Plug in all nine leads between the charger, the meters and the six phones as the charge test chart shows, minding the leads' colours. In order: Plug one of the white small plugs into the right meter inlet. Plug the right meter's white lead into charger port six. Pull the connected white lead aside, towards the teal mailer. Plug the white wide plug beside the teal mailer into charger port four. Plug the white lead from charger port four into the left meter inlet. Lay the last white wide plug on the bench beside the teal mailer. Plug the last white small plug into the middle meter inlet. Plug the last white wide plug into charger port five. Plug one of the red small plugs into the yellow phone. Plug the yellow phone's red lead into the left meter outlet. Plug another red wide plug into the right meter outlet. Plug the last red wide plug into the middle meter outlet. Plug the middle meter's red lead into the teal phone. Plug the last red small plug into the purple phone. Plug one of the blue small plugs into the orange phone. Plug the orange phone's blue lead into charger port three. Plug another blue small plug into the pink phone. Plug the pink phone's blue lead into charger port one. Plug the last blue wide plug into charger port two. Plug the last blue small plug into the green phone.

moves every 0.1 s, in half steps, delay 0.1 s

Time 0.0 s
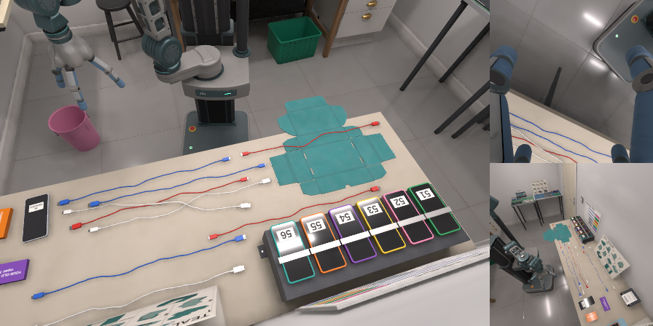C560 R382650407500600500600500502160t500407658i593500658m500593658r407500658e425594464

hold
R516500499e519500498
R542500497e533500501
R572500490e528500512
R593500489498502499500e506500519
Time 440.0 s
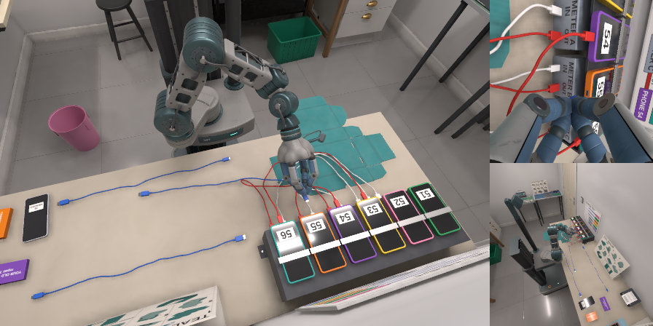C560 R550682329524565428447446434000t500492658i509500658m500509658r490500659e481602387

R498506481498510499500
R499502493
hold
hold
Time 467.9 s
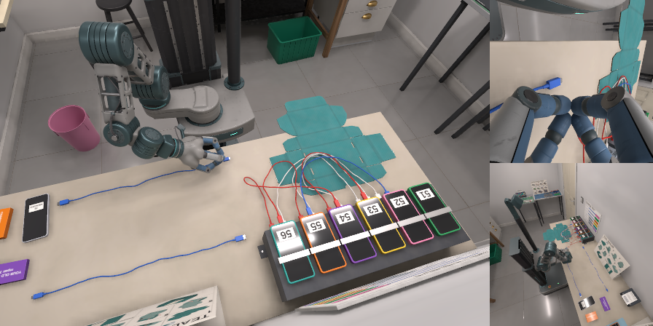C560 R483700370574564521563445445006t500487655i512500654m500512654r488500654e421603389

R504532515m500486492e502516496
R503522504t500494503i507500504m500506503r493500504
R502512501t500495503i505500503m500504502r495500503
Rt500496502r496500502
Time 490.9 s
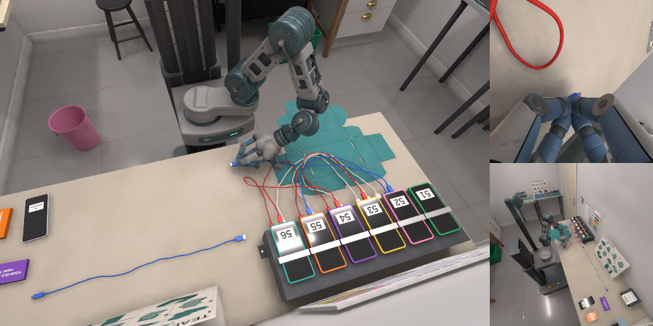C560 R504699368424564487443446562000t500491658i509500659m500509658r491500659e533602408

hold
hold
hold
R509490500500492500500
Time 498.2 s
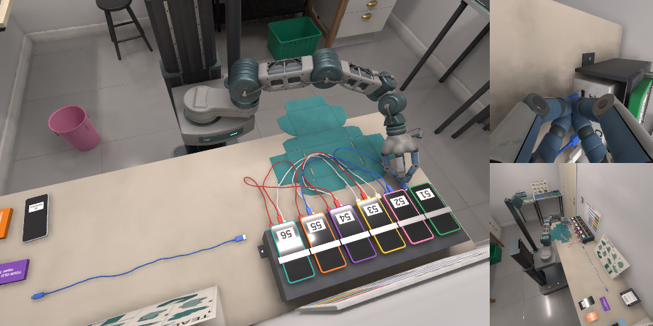C560 R646702350524561425446444437000t500491658i509500659m500509658r491500659e570643418

R502500492
R502498492
R502498492
R501498494
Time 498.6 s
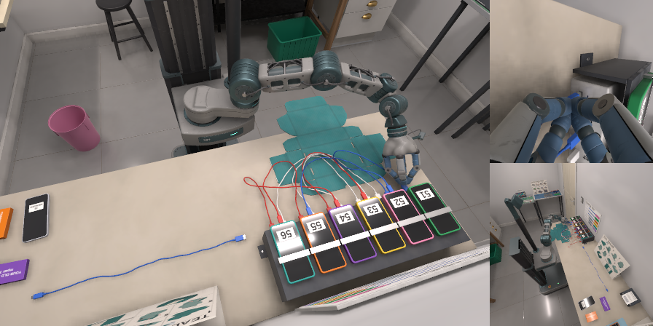C560 R646702349524562425446444437000t500491658i509500659m500509658r491500659e570644418

R502500492
R503500490
R502500487
hold
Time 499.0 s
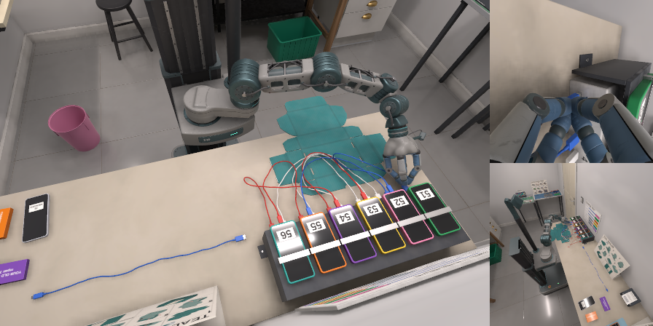C560 R646702349524562425446444437000t500491658i509500659m500509658r491500659e570645417

hold
R503500486
R504500484
R505500482
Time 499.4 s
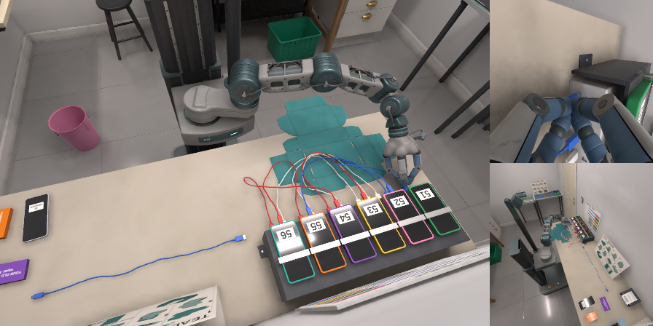C560 R647702348524562425447444437000t500491658i509500659m500509658r491500659e570646417

R504500479
hold
R503502481
R503502481
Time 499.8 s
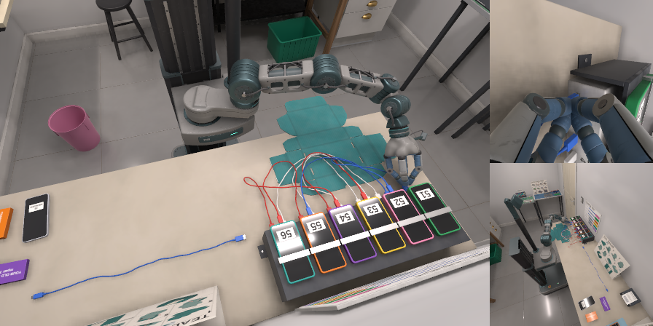C560 R647702348524562425447444436000t500491658i509500659m500509658r491500659e570646417

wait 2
R503502481
R504502479
R505502478
Ri457500463m500459465r544500462
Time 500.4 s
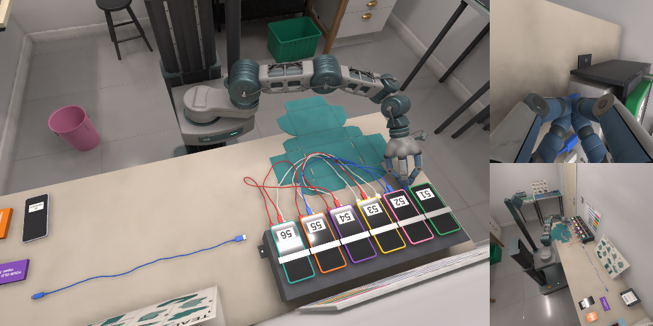C560 R647702348524562425447444437000t500491658i509500659m500509658r491500659e570647416

R502500483i456500462
R503500481t500529480i458500466m500461468r543500465
Rt500526482i462500470m500464472r539500469
Rt500523486i466500476m500469478r535500475
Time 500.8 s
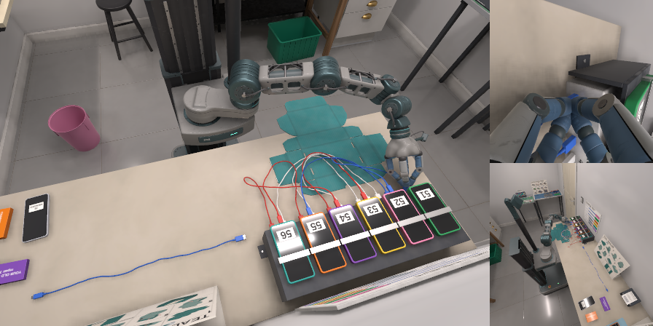C560 R647702347524562425447444436000t500491658i509500659m500509658r491500659e571648416

Rt500519489i471500481m500474483r530500481
Rt500515491i477500485m500479487r524500485
Rt500512494i482500490m500485492r519500490
Rt500508496i488500494m500491495r513500493
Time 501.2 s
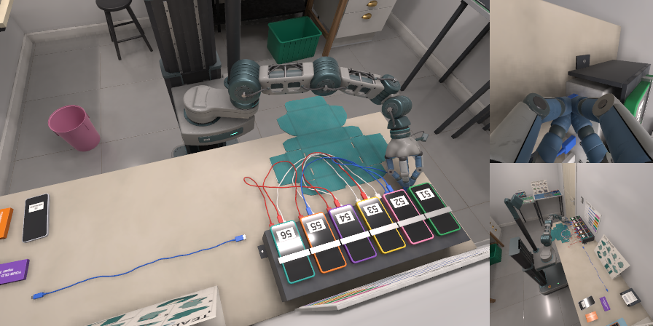C560 R647702347524562425447444436000t500491658i510500659m500510658r490500659e571648416

R501502489m500490495
R500502496t500508496m500490495r513500493
R499502497t500504497i492500495m500494496r508500495
R500500500t500496498i502500497m500503498r498500497
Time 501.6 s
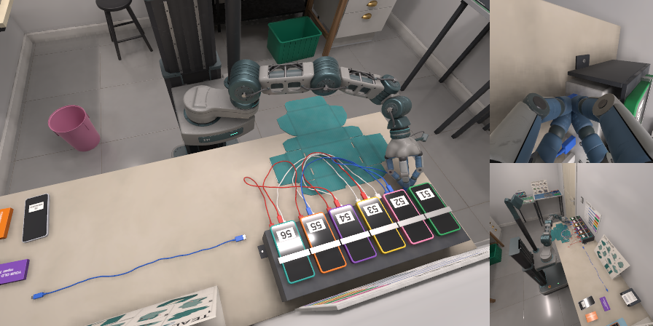C560 R647702347524562425446444437001t500490659i510500660m500511659r490500660e570647416

Rt500491499i508500498m500508499r492500498
R499498502i508500498m500508499r492500498
R498494508t500494500
R498486513
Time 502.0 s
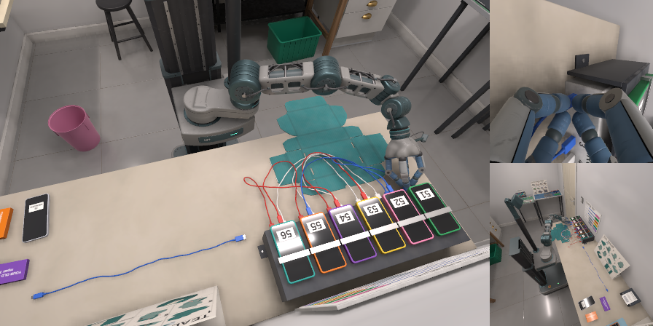C560 R647702347524561425446444437016t500482658i517500657m500518657r483500657e570646416

R495476518502500501500
R492462521504500500500
R483440520506500501500
R471420517
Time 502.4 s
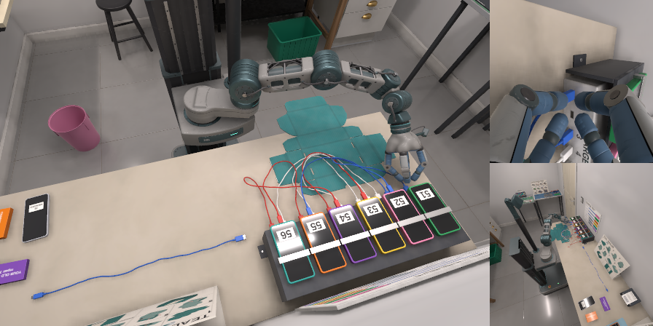C560 R646696351524563426446445436020t500481657i519500657m500519657r481500657e568638419

R453414517
R435416514502500501500
R416428507502496501500e419390513
R403442498502492501500
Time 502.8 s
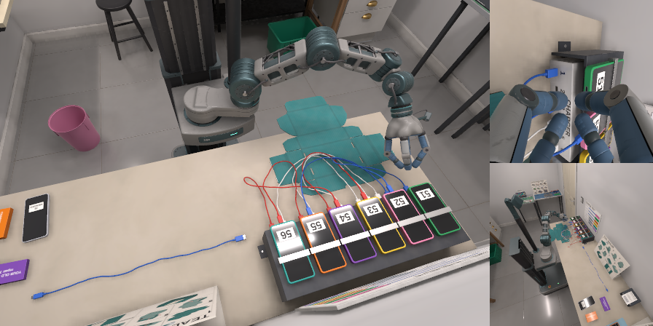C560 R636678354525564427447446435020t500481657i519500657m500519657r481500657e555616421

R394456491501486503500
R391464485501484503500
R388472482502482501500
R388476482502482501500
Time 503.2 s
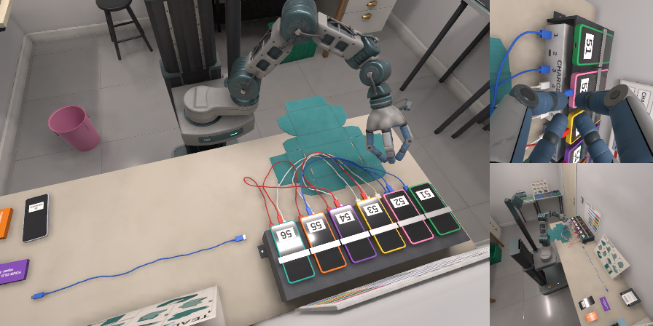C560 R614669352532564430454446430020t500481657i519500657m500519657r481500657e531599420

R387480476501482503500
R387486474501480503500
R386492474502480501500
R389496475502482501500
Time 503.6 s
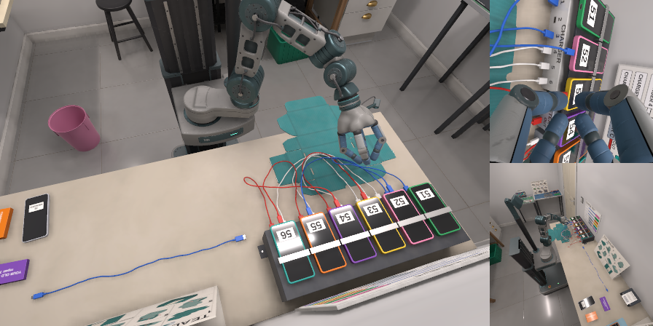C560 R591665348542564435465445424020t500481657i519500657m500520657r481500657e503594420

R406500477502484501500
R423502479501486503500
R432502479501486503500e454518533
R444502483502488501500e500512558
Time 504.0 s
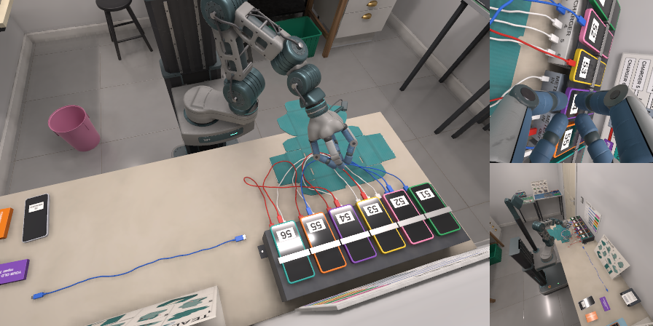C560 R572665344549564441474445420020t500481657i519500657m500520657r481500657e486597425

R456500489502490501500e542504568
R464500491502492501500e554498552
R465500489500492500500e549498532
R464502486500492500500e544496515
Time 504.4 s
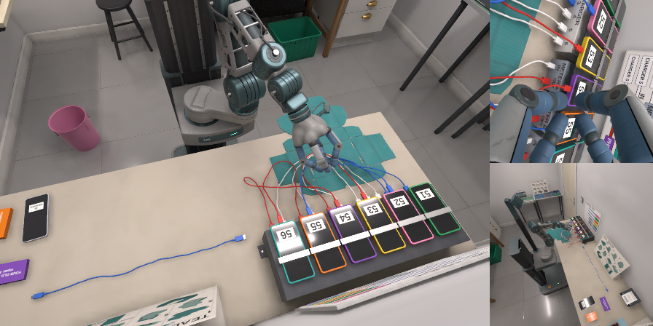C560 R563665342553564445480446418020t500481657i519500657m500520657r481500657e495598436

R465502489500492500500e542496506
R460502486500492500500e544496493
R437504479502484501500e553492466
R417504469502478501500e549490426
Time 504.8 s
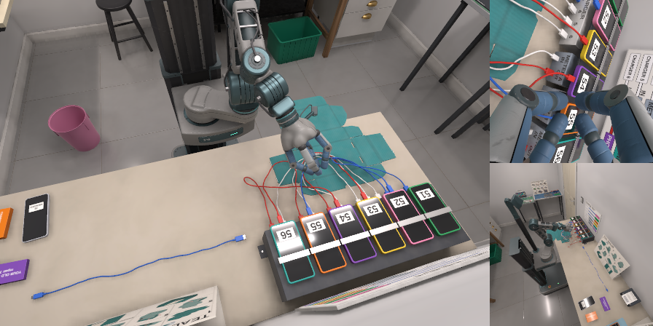C560 R555666340557564448486446417020t500481657i519500657m500520657r481500657e505597435

R402506459501472498500
R395508456501468498500
R391508449501466498500
R393510446500464500500
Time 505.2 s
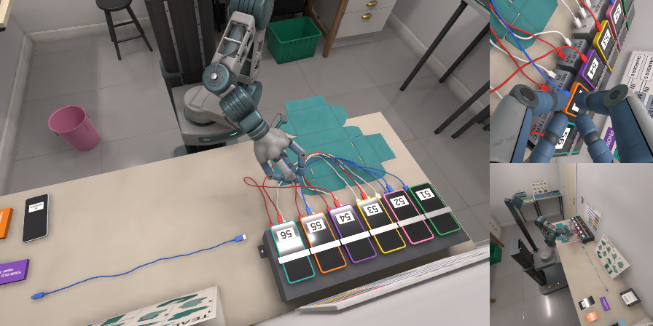C560 R535667332566564461503446416020t500481657i519500657m500520657r481500657e504594409

R398516440500464500500
R406522433502462501500
R414532427503462499500
R423542423501464498500
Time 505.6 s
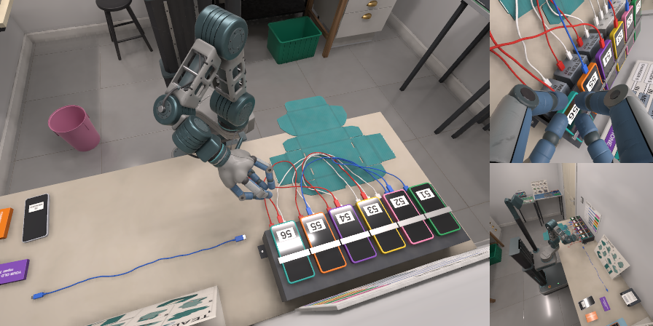C560 R515670320574565480526446420020t500481657i519500657m500520657r481500657e480596378

R432552421500464500500
R440560423500466500500
R447566424498468499500e407564374
R452566426498470499500e410566381
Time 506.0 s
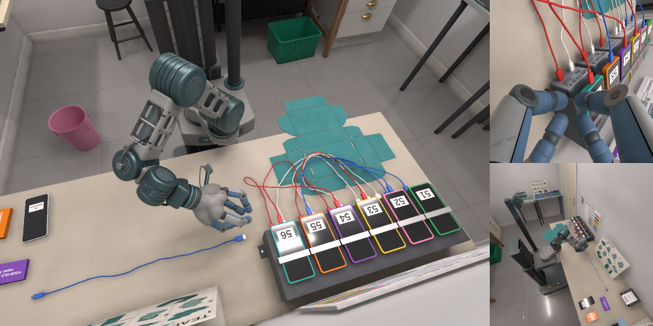C560 R501682304576564501546446429020t500481657i519500657m500520657r481500657e459609350

R460556437498474499500e424562403
R472544452500480500500e446558430
R487524473
R496510489498498499500
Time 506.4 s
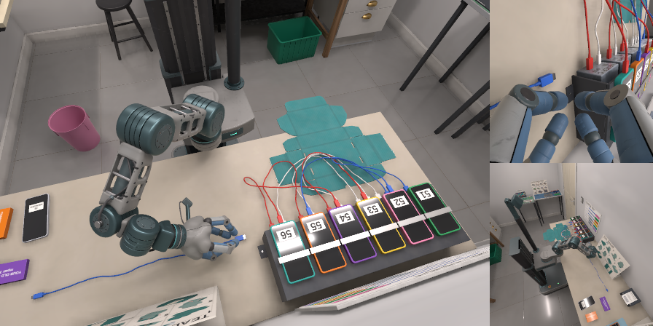C560 R493693293575564515558446439020t500481657i519500657m500520657r481500657e447621334

R501500498
hold
hold
R504520513500496500500t500502499i497500499m500497499r503500499e499494502
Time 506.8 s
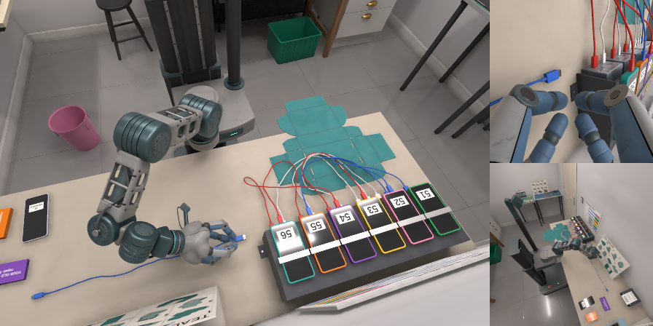C560 R493693292576564514558446439020t500481657i519500657m500520657r481500657e447621334

R508540524500492500500t500510495i484500492m500484492r515500492e501496498
R509550527500490500500t500504498i493500497m500493497r507500497
R510546521499492502500t500512494i482500490m500482490r518500490
R509536513t500497503i505500504m500505504r495500504
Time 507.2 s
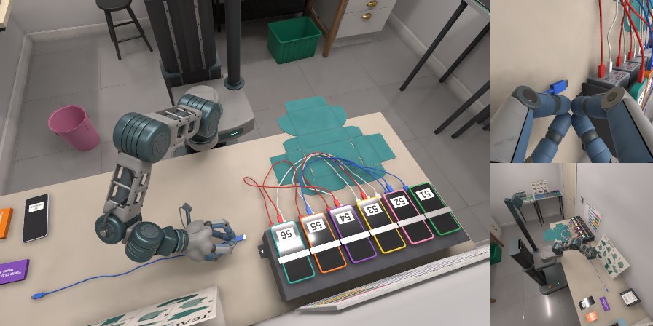C560 R495701297575564518561445442006t500487654i511500654m500512654r489500653e447622333

R505526507t500496502i503500502m500503502r496500502
R502516501t500496503i506500504m500505503r494500504
Rt500502500i497500499m500496499r503500499
R500502500t500498501i502500501m500502501r497500501
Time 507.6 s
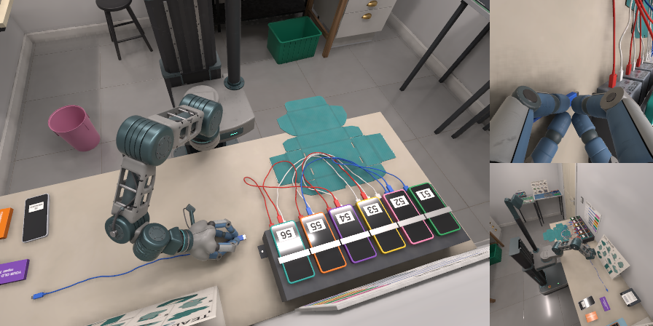C560 R496706298574564519561445443012t500484657i514500656m500515656r485500656e448623332

R502502501t500499501i502500501m500502501r498500501
hold
hold
hold
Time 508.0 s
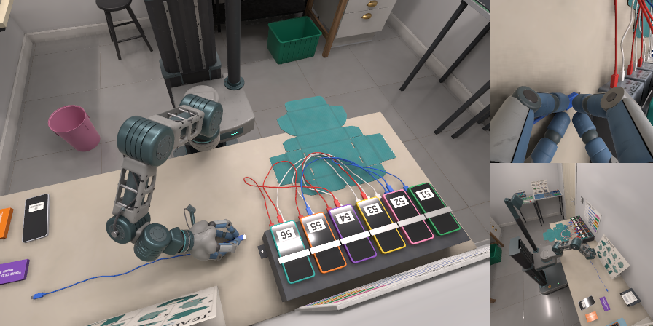C560 R496706298574564519562446443014t500483658i516500657m500516657r484500657e448623332

Rt500506500i496500501m500496501r504500501
Ri496500500r504500500
Rt500506500i495500500m500495500r505500500
Rt500506500i494500500m500494500r506500500
Rt500506500m500494500
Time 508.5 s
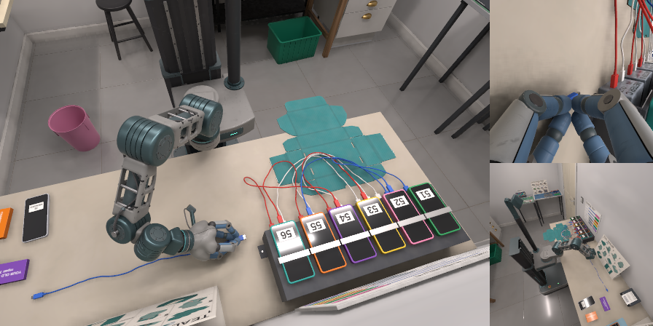C560 R496706298574564519562446443005t500489658i513500658m500512658r487500658e448623332

Ri493500499m500494499r506500499
Rt500506497i493500497m500494497r506500497
Rt500511494i484500492m500485492r514500493
Rt500520488i471500482m500472482r527500483
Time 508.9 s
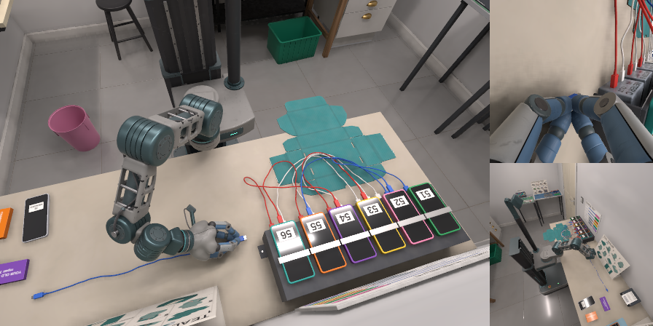C560 R496706298574564519562446443001t500491659i511500660m500511659r489500659e448623332

Rt500531477i456500463m500457464r542500465
Rt500531477i456500462m500457463r543500464
Rt500531477
hold
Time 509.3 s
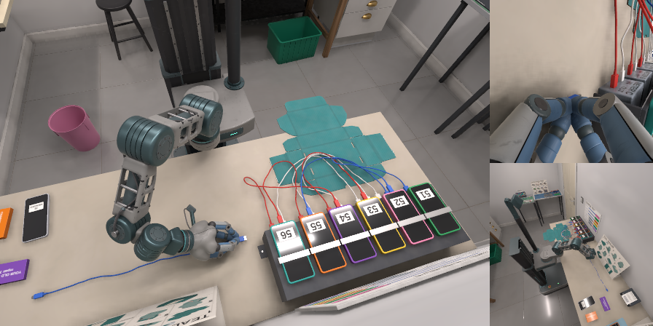C560 R496706298574564519561446443000t500492658i510500659m500508658r490500658e448623332

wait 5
R500498500
R500496500
R500492500
R498488499
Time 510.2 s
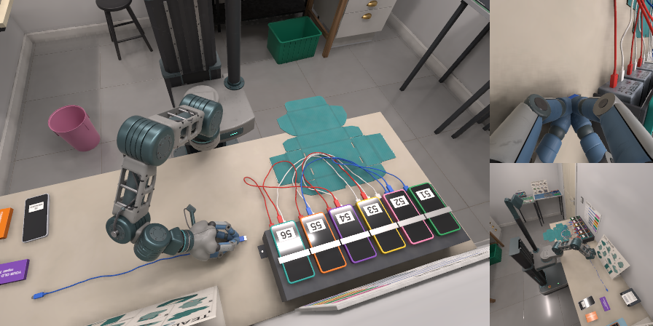C560 R496706298574564519561446443000t500492658i510500659m500508658r490500658e448622333

R496480496
R495472493
R492468489
R489468486
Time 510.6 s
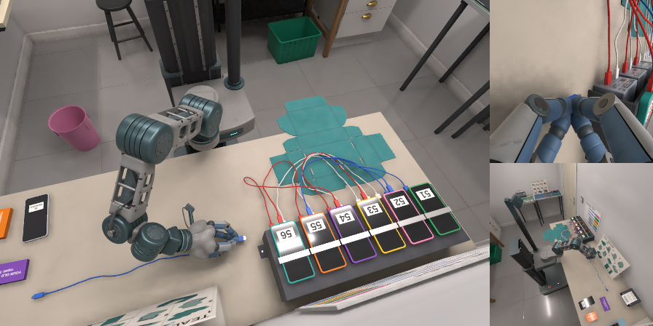C560 R495701297574565519562446443000t500492658i510500659m500508658r490500658e448621333

R492480489
hold
R500500500
hold
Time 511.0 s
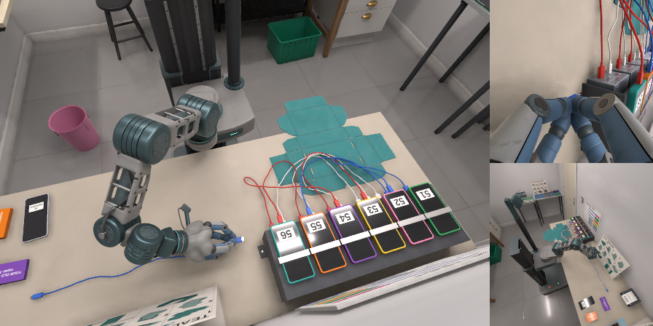C560 R494698295574564519562446443000t500492658i510500659m500508658r490500658e446621333

hold
R496484521500492500500e490486506
R494466544500484500500e484470514
R488456563500478500500e486462524
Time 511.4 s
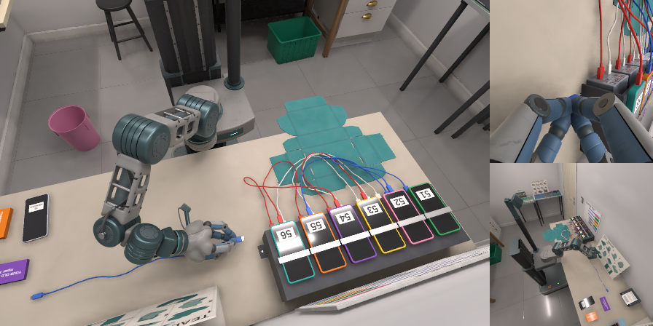C560 R493696298573564521564446445000t500492658i510500659m500508658r490500658e445618334

R486458576500476500500
R483468583500478500500
R478476588503480499500
R477484589503480499500
